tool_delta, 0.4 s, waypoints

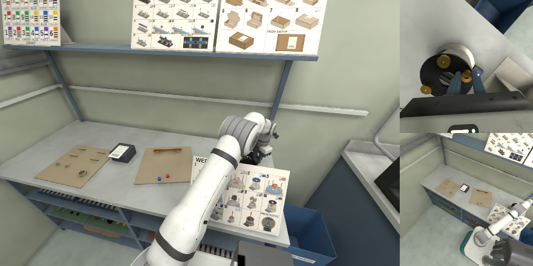R 319 637 625, 0 100 -1, 46 -1 -89, 23. Base. Head -77 36. Camera 780, 0 58 81, 100 0 0

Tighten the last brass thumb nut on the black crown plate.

R500500500500500522491 B500500500
